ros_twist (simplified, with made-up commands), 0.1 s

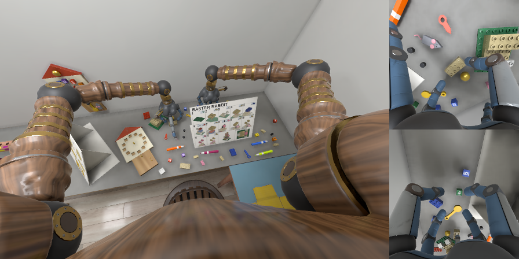R 694 -218 104, 0 0 -100, -77 63 0, 72, tips 0 -46 179, 46 0 179, 0 46 179, -45 0 179. L 654 56 60, -9 0 -100, -3 100 0, 76, tips 0 48 179, 144 0 159, 0 -47 179, -146 0 158. Base. Camera 104 -13 855, 48 -9 -87, -18 -98 0

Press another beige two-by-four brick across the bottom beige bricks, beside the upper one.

right_twist: {linear: {x: 0.000, y: 0.000, z: 0.000}, angular: {x: 0.00, y: 0.00, z: 0.00}}
right_gripper: {position: 0.071}
right_thumb: {thumb_x: 0.000, thumb_y: 0.000, thumb_z: 0.000}
right_index: {index_x: 0.000, index_y: 0.000, index_z: 0.000}
right_middle: {middle_x: 0.000, middle_y: 0.000, middle_z: 0.000}
right_ring: {ring_x: 0.000, ring_y: 0.000, ring_z: 0.000}
left_twist: {linear: {x: 0.000, y: 0.000, z: 0.000}, angular: {x: 0.00, y: 0.00, z: 0.00}}
left_gripper: {position: 0.076}
left_thumb: {thumb_x: 0.000, thumb_y: 0.000, thumb_z: 0.000}
left_index: {index_x: 0.000, index_y: 0.000, index_z: 0.000}
left_middle: {middle_x: 0.000, middle_y: 0.000, middle_z: 0.000}
left_ring: {ring_x: 0.000, ring_y: 0.000, ring_z: 0.000}
cmd_vel: {linear: {x: 0.000, y: 0.000}, angular: {z: 0.00}}
